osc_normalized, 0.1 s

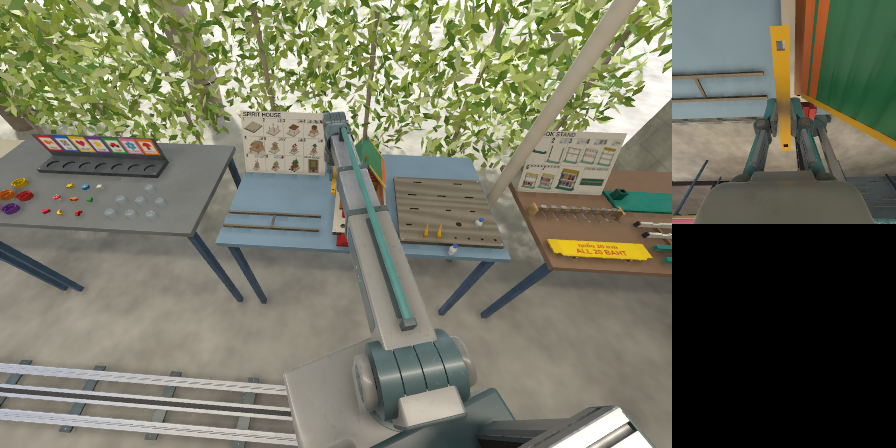R 759 -118 214, 0 0 -100, -41 -91 0, 15. Base. Camera 26 144 909, 58 -21 -79, -34 -94 0

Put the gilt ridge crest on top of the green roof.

[0.029, -0.124, 0.126, 0.000, 0.000, 0.000, 1.00, 0.000, 0.000, 0.000]
